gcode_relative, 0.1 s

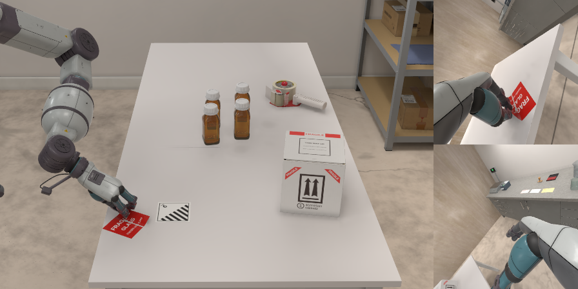R 769 -60 571, 1 84 -54, 93 -20 -30, 119, tips 21 -14 152, 30 130 154, 6 130 155. L 410 453 35, 6 49 -87, -96 -21 -19, 0, tips 24 -48 153, 32 -63 155, 5 -64 153. Camera 1593 -357 1051, -61 62 -49, 71 70 0

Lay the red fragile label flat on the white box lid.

T1 G91 G1 X0.0 Y0.2 Z0.0
T2 G91 G1 X0.1 Y-0.8 Z0.7 A1.7 B0.3 C0.0 S0.0
